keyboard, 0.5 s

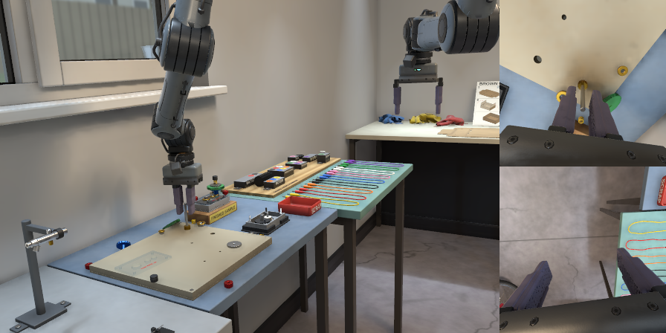R 453 140 1260, 0 100 0, -92 0 40, 94. L -193 364 1179, 0 100 -1, -98 0 20, 22. Base. Camera 1239, -1 21 98, 100 6 0

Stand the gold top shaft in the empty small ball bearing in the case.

L> f1 x21
